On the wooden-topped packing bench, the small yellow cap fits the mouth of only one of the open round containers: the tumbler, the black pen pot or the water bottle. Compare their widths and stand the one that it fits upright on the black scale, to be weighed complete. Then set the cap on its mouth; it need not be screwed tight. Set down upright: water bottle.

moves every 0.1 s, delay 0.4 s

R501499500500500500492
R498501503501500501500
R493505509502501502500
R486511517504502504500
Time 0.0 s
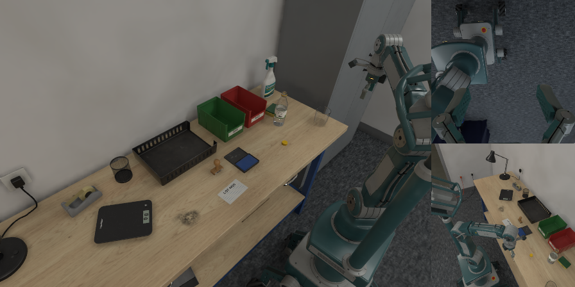C543 R650647481500600500571499571070

R481516524506502506500
R477519530508503508500
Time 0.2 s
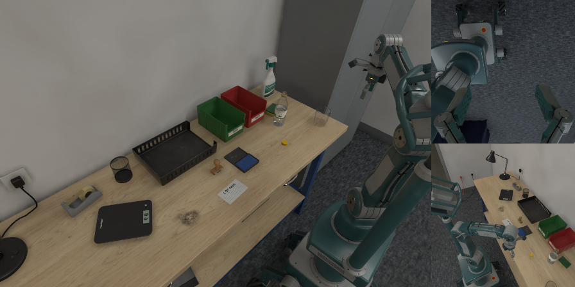C543 R650647481500600501571499571064

R474521534509505509500
R472522535509506509500
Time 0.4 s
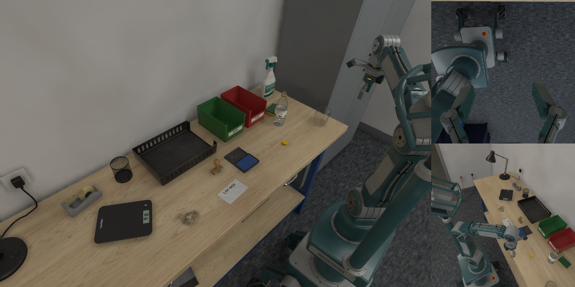C543 R648649484498600503571499570062

R473523535510506508500
R472523535511507508500
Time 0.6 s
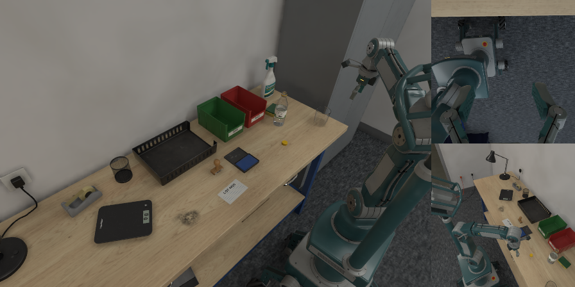C543 R644653490494599508572499569062

R472523535511507508500
R473522535510508508500
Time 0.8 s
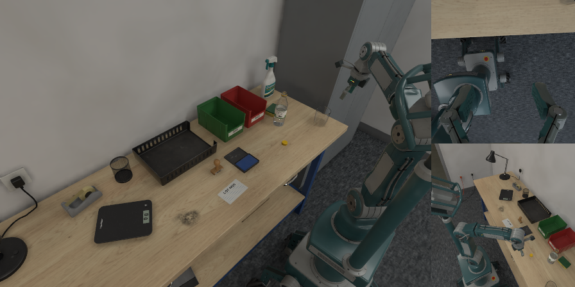C543 R638658497487598515575500566062

R473522536511508508500
R472522536512509508500
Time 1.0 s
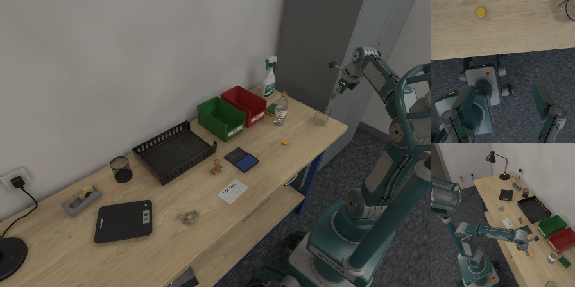C543 R632663505483596522578499562062

R473523535511509507500
R473522535511509506500
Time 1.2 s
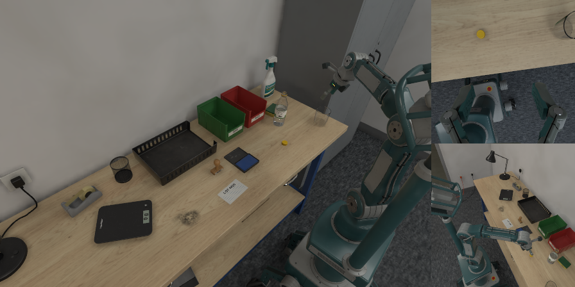C543 R625669513479593530581499558062

R473522535512510506500
R475520533512509506500
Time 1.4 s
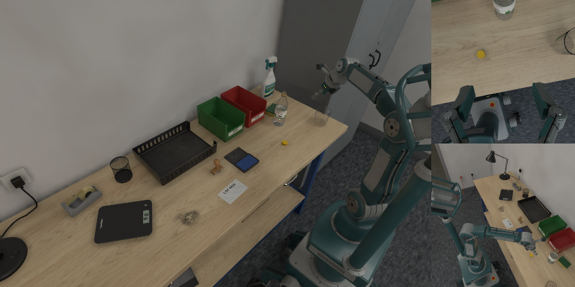C543 R619674521476589539585500553062

R478518529511508505500
R483514522509507503500
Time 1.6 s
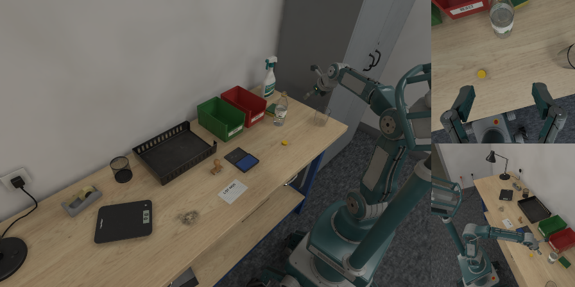C543 R613679529475584547588500547062

R488509515506504502500
R494504508504502501500
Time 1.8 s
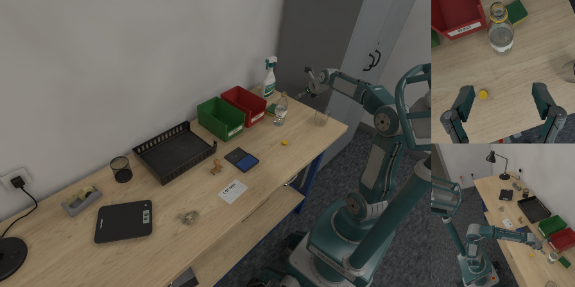C543 R607684537476579556592500540062

R498500503502501501500
hold
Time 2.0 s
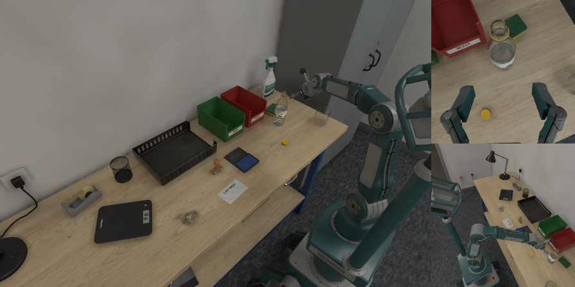C543 R603688543477574563594500535062

hold
hold
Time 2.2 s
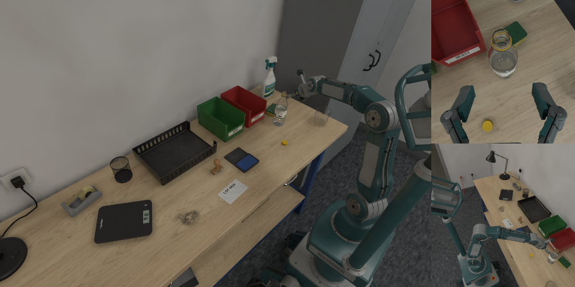C543 R601690546477571566595500532062

hold
R501498499
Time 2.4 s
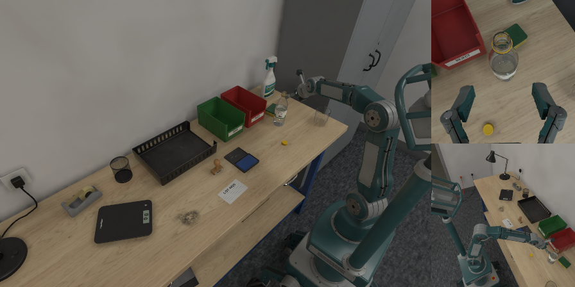C543 R600690546477571567595500532062

R502497498
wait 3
R498502505500500500488
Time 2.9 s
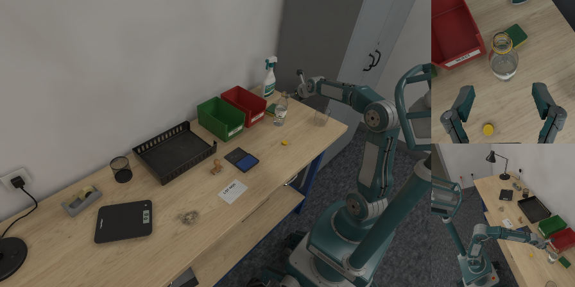C543 R600690546477571567595500532062

R496505512
R493509519
R492510522
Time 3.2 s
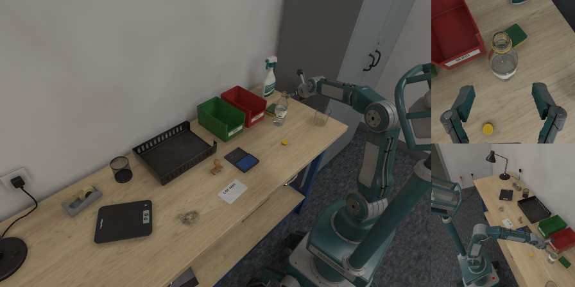C543 R601690546477571567595500532062

R493510520
R494507516
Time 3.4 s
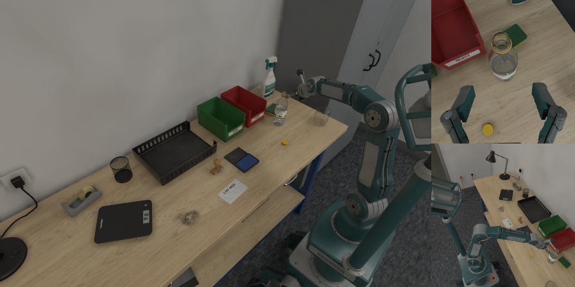C543 R600691547477571567595500532062

R495506514
R496505513
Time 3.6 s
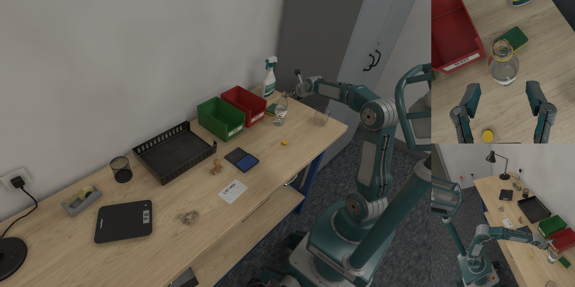C543 R599693551477571567595500532050

R497504512
R497503510
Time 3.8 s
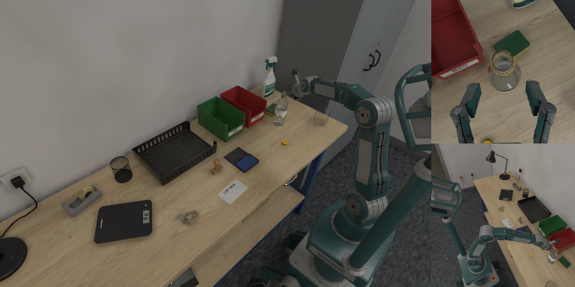C543 R597696556478571567595500532050

R499501505
R500499501
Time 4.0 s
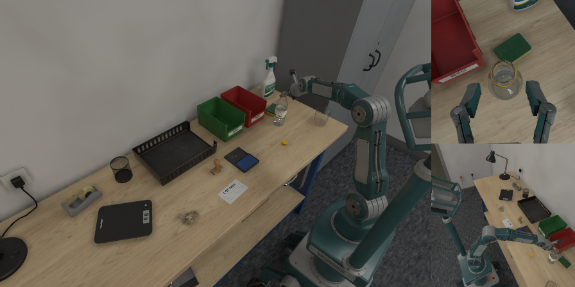C543 R595697559477571567595500532050

hold
R501499499500500500460
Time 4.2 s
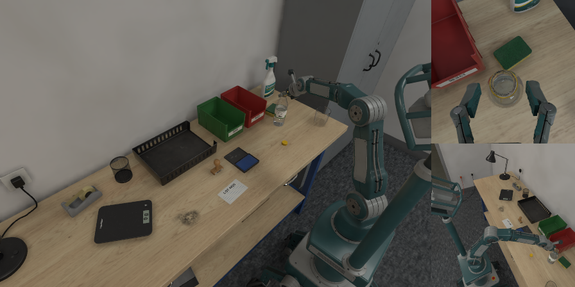C543 R595699562477571567595500532050

R501499499500500500460
R501498499500500500460
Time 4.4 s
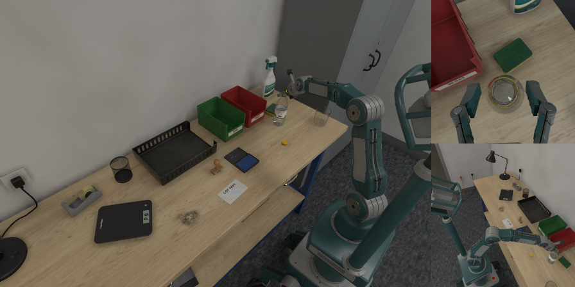C543 R594699564477571567595500532050

R500498499500500500460
hold
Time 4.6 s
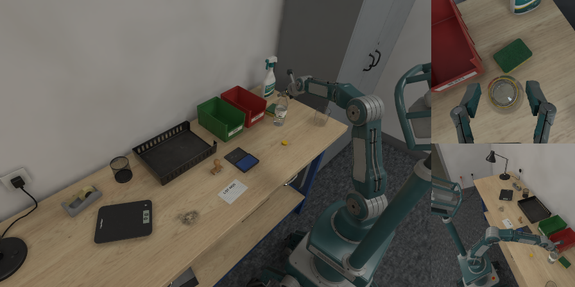C543 R594699564477571567595500532050

hold
hold
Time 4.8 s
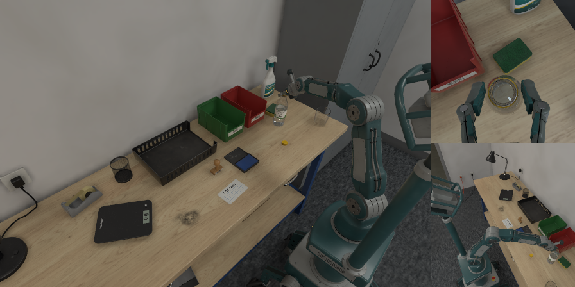C543 R594699564477571567595500532033

hold
R501490499
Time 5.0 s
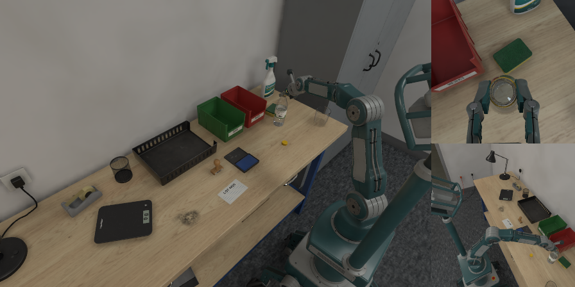C543 R594699564478571567595500532026

R500481498
R497471495501499500500
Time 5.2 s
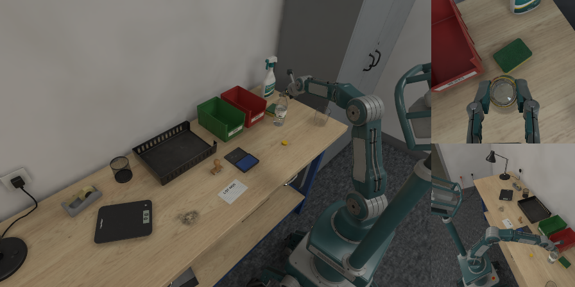C543 R594699564478571567595500532026

R491467490501498500500
R481471478500496500500
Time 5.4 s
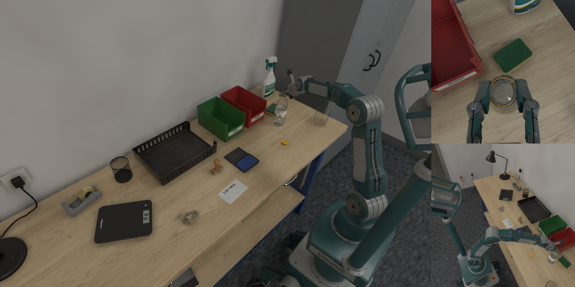C543 R594699564478571567595500532026

R471481467500493500500
R466488462501491500500
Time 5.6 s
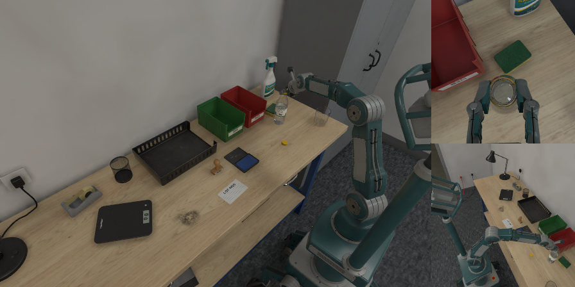C543 R594695564478571567595500532026

R465491460500491500500
R465492460500491500500
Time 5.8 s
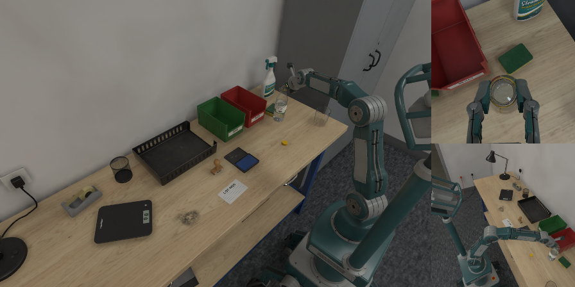C543 R591688561476571566594500534026

R465491461500490501500
R465491461500490501500
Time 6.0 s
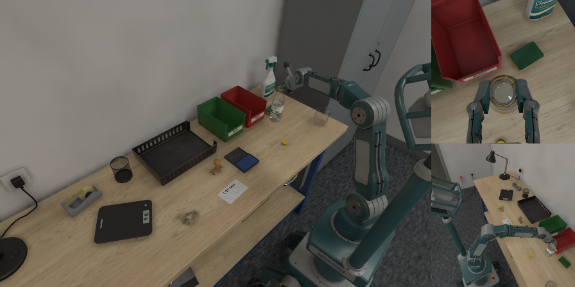C543 R584685553472571565592500539026

R466492461500490500500
R465492461500490500500
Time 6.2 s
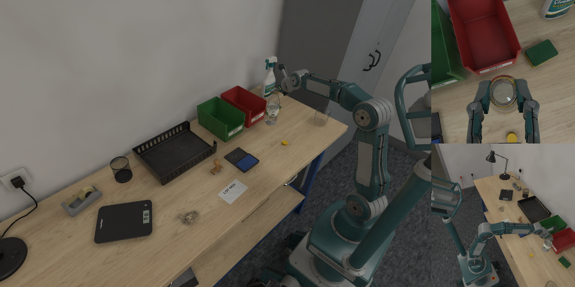C543 R576684545468571563589500545026

R465491461500490500500
R465491461500490500500
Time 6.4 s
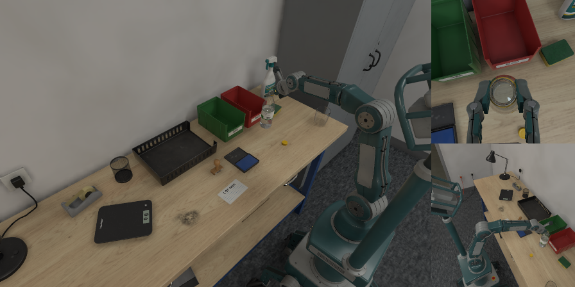C543 R568682536463571560586500552026

R466491461500490500500
R466491461500489500500
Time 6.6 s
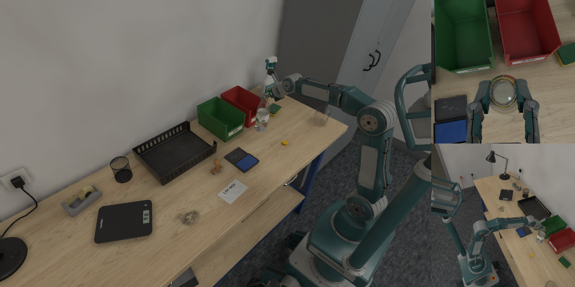C543 R560681528459571558582500558026

R466491462500489500500
R465491461500489501500
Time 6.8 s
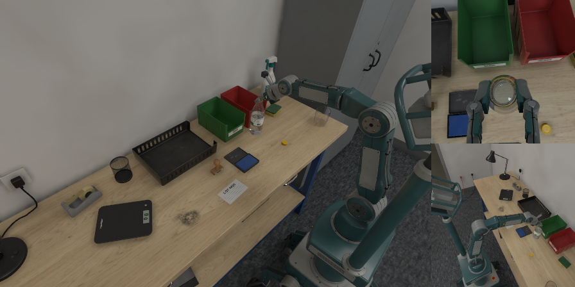C543 R552679520455571554577500564026

R466492461500490501500
R466492462500490500500
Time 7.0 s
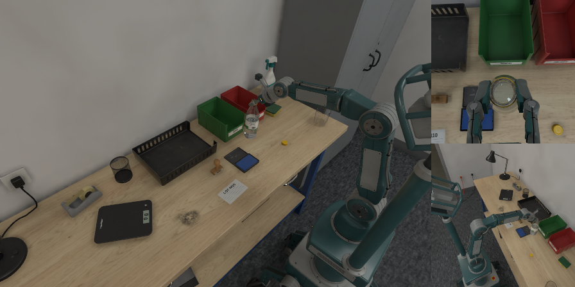C543 R544678511451571551572500569026

R466491462500490500500
R466491462500490501500
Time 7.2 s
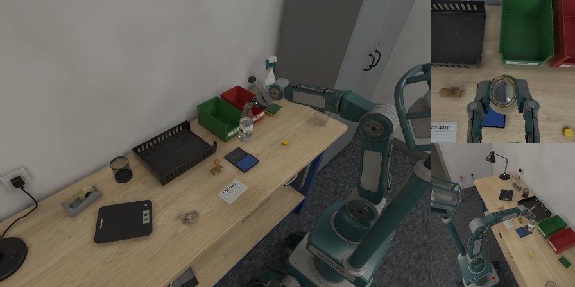C543 R536676503447571547566500575026

R466491462500490501500
R466492462500490500500
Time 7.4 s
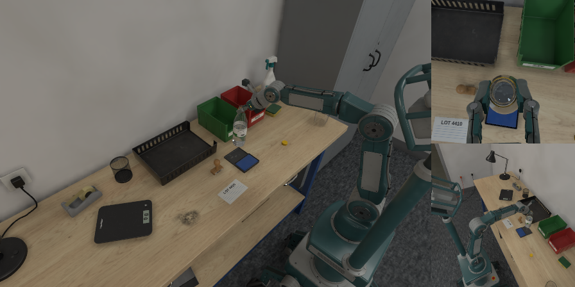C543 R528675494444571543560500580026

R467491462500490500500
R467491462500490501500
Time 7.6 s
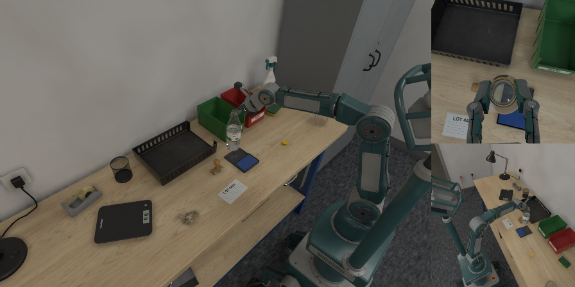C543 R520673486441571538554500584026

R469491464500491501500
R472492468500493500500
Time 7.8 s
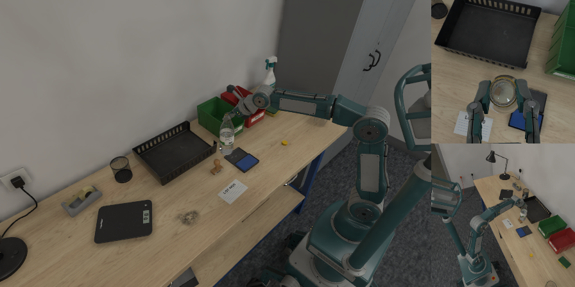C543 R512672478438571534548500588026

R477493474500494500500
R484494481500495501500
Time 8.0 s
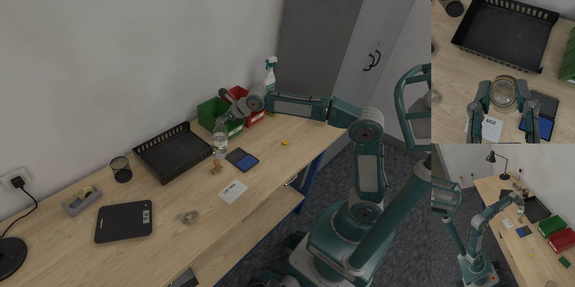C543 R504671469436571529541500591026

R491495488500497501500
R497496494
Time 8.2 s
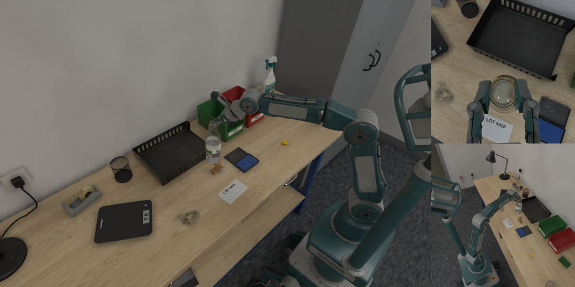C543 R497669461434571525535500594026

hold
hold
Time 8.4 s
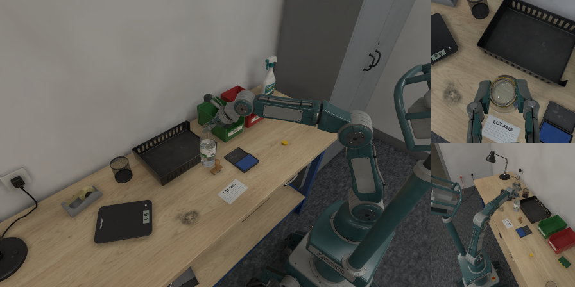C543 R492669456433571522531500595026

hold
hold
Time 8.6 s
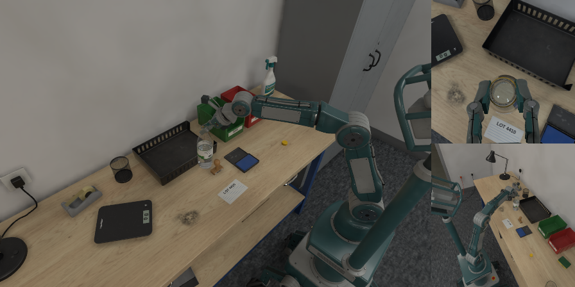C543 R490668454433571521530500595026

hold
R502497501
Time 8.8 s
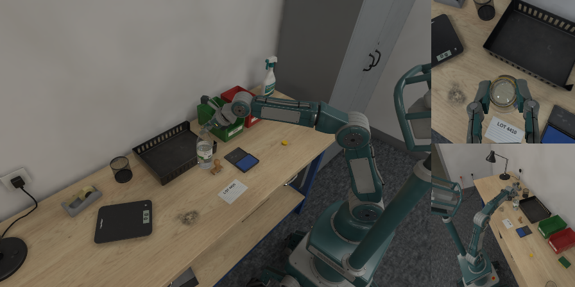C543 R490668454433571521530500595026

hold
R502498501
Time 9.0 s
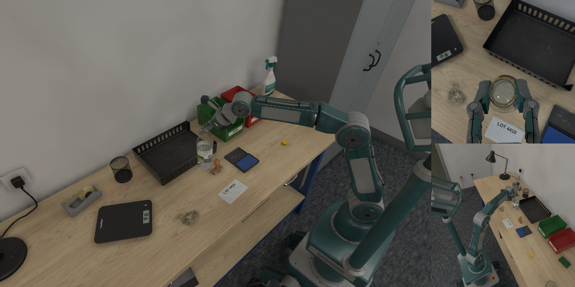C543 R490668454433571521530500595026

hold
hold
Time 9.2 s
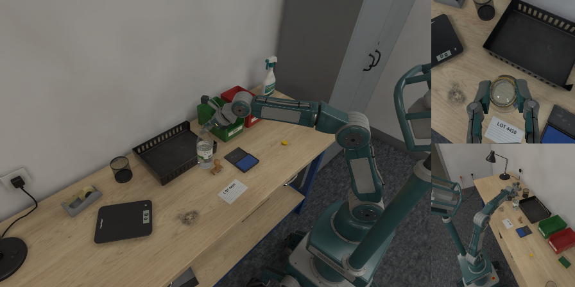C543 R490668454433571521530500595026

B500502500
B501508499
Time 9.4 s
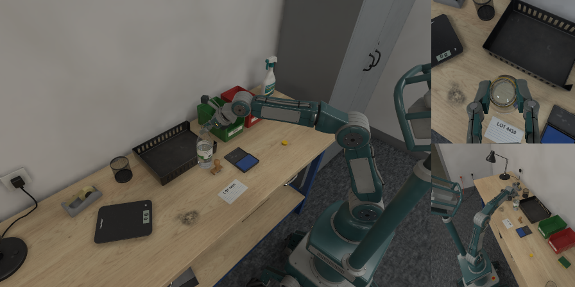C543 R490668454433571521530500595026

B503517499
B504528498
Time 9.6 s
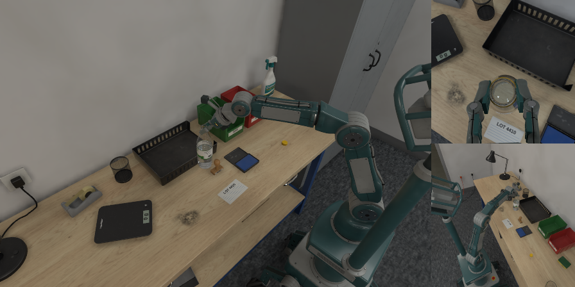C543 R490668454433571521530500595026

B505536497
B506544497
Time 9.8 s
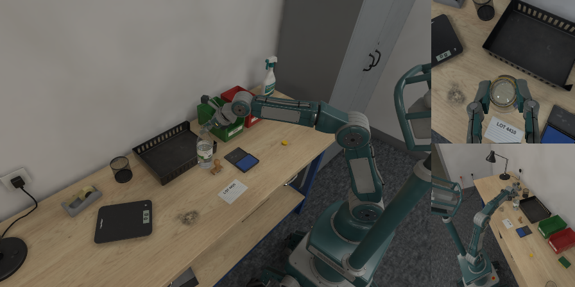C543 R490668454433571521530500595026

B508550496
B509555496
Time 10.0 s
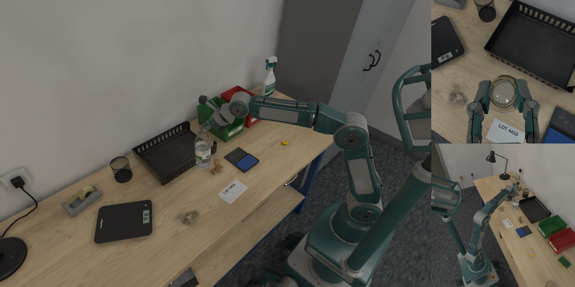C543 R487668453433571521530500595026

B509559496
R502497499 B509563495
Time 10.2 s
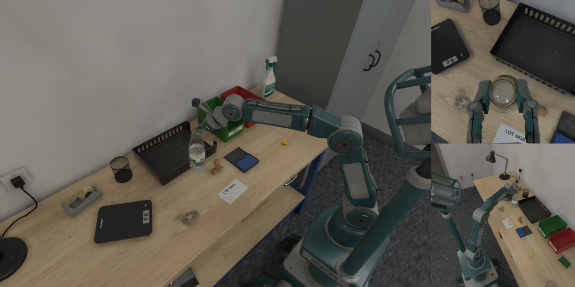C543 R480668448433571521530500595026

B510567494
B511568495
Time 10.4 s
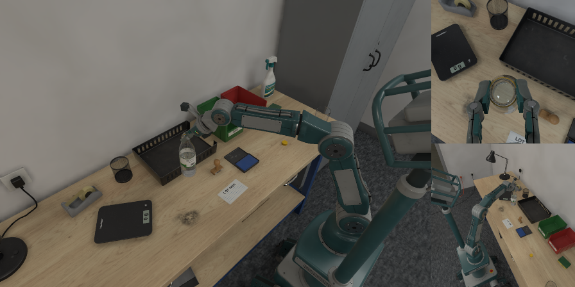C543 R470668441433571522531500595026

B510568495
B510567495
